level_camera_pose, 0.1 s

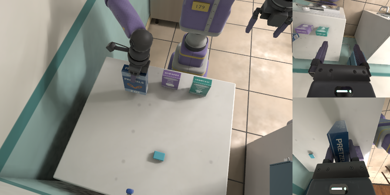R -61 596 374, -19 98 -3, 26 8 96, 33. L 330 432 418, 0 100 0, 96 0 -26, 68. Camera 724, -3 90 43, 100 3 0
R485649344481598497526508596033 L582608355500600500596500474068

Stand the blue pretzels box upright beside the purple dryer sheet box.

R489651354483598504526501596031
